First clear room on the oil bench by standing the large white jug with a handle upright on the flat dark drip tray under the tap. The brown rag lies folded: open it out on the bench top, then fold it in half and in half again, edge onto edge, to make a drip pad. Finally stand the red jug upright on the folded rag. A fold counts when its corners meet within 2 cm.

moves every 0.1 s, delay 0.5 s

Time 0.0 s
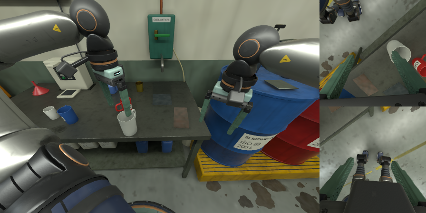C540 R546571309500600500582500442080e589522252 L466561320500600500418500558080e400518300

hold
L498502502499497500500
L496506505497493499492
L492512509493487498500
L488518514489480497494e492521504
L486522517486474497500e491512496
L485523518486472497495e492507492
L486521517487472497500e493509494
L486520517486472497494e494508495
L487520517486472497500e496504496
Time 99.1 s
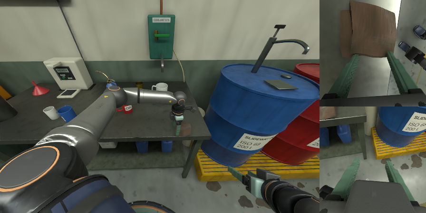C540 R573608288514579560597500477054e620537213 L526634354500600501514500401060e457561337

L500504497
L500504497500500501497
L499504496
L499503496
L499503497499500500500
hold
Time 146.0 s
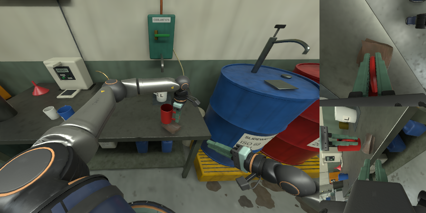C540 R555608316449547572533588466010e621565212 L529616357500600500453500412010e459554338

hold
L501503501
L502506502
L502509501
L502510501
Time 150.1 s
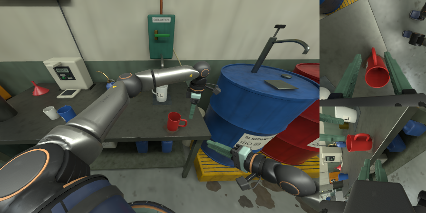C540 R555608316449547572533588466010e621565212 L543600353500600500471500404048e474547335

L506475498
R500500500500500500526 L506474498501501500515
L505480499
L503489499500500500500
hold
L500499500
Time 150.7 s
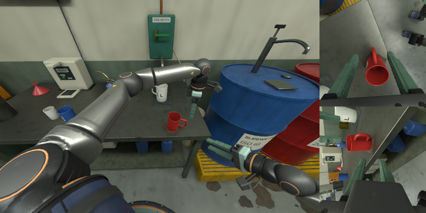C540 R555608316449547572533588466034e621565212 L543596353500600500471500404065e475545335

hold
L500500500
hold
hold
hold
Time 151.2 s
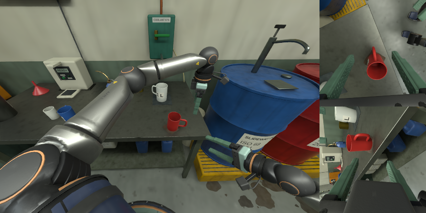C540 R555608316449547572533588466060e621565212 L546588352500600500470500404080e478541333

hold
hold
hold
hold
hold
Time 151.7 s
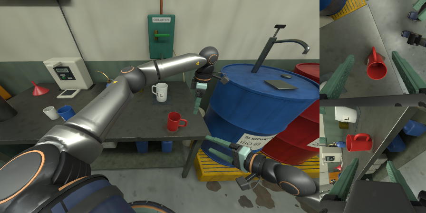C540 R554608316449547572533588466060e621565212 L546588353500600500470500404080e478541333

hold
hold
hold
hold
hold
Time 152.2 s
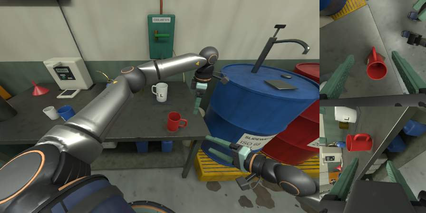C540 R554608316449547572533588466060e621565212 L546588353500600500470500404080e478541333

done
